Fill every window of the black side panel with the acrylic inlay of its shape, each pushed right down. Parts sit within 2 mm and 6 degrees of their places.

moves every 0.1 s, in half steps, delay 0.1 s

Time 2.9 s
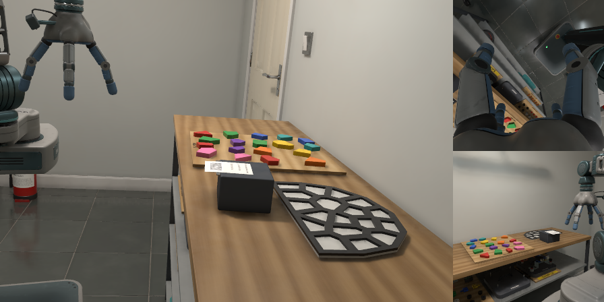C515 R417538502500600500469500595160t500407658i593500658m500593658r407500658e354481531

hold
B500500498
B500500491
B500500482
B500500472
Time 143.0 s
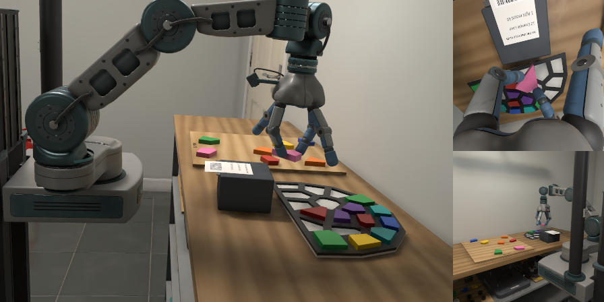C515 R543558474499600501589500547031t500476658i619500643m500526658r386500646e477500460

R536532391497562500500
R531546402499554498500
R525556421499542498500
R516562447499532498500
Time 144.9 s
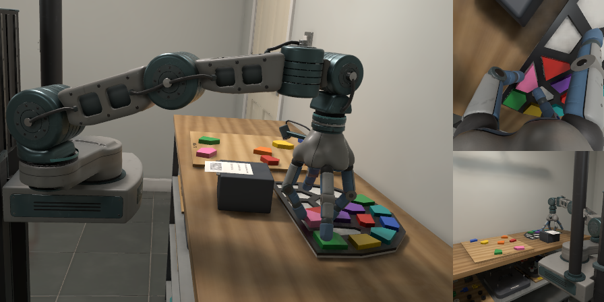C515 R551579448500600500600500497031t500476658i619500643m500526658r386500646e482523450

R500512500
R500512500
hold
hold
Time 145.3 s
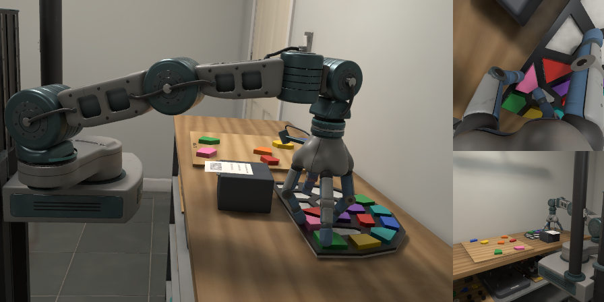C515 R551581449500600500600500497031t500476658i619500643m500526658r386500646e482525450

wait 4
Rt500502500m500497499
Rt500499500m500499500
Rt500498500m500502500
Rt500496500m500504500
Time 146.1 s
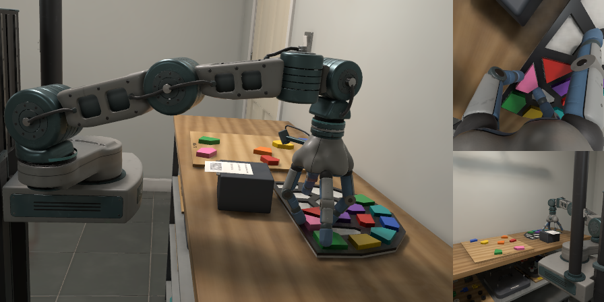C515 R551581448500600500600500497033t500474658i619500643m500526658r386500646e482525450

Rt500497500
hold
hold
Rt500499500
R500494500
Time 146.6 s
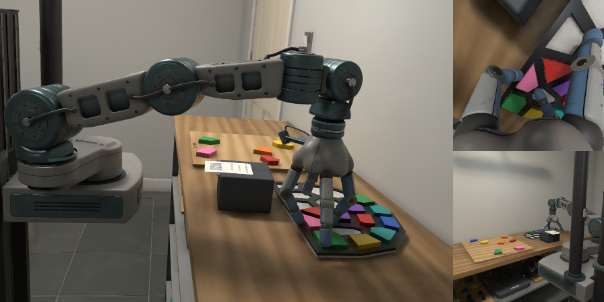C515 R551581448500600500600500497039t500472658i619500643m500529658r386500646e482525450

R500482500
R510478500i502500498m500499500r496500497
R531484502i504500497r494500496
R538494502i504500496r494500496
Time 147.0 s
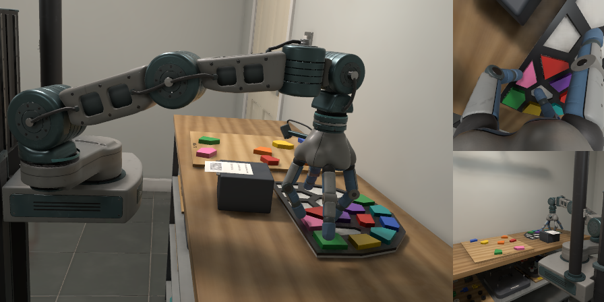C515 R554578448500600500600500497039t500471658i620500641m500529658r383500644e485522450

R528500502r495500496
R513506501i502500498r495500496
R506514501
R503514500
